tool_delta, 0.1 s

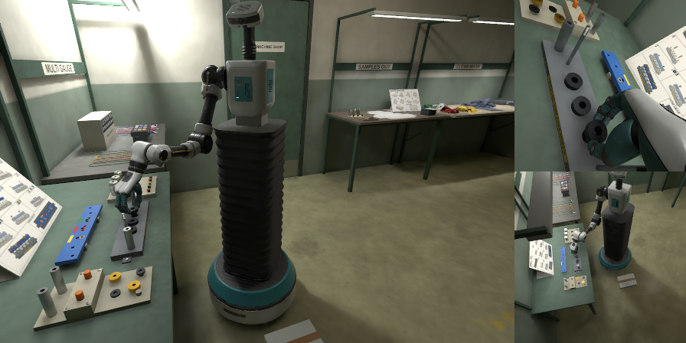R -476 500 865, 1 100 0, -46 1 -89, 29, tips 14 26 124, 23 70 125, 6 70 125, -10 43 56, -22 41 51. Base. Camera 555, 0 38 93, 100 0 0

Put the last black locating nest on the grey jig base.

R500499503500500500485t502532488i498487497m500481493r500500500l501499501 B500500500
